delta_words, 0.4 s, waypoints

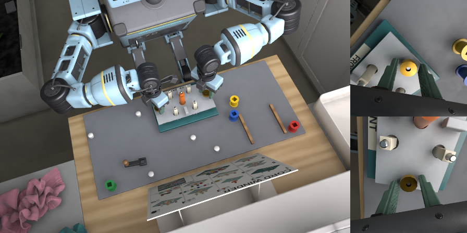R -146 999 555, 1 100 0, 66 -1 -75, 37. L 43 1000 613, 0 100 0, 78 0 -62, 37. Base. Camera 1062, -7 89 46, 100 8 0

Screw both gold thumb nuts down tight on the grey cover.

R right 0 ccw 53 L right 0 ccw 53
